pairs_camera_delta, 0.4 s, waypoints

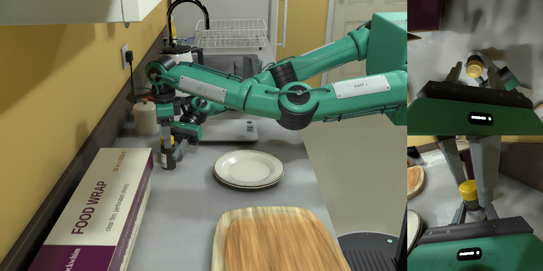R -106 54 1252, -43 66 -62, -89 -19 42, 42. L -108 9 1232, 4 89 45, -12 -44 89, 62. Camera 642, -3 -90 -44

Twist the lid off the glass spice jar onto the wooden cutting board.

R: position x=+0 y=+0 z=+0 grip=-10 | L: position x=+0 y=-1 z=-1 grip=-39
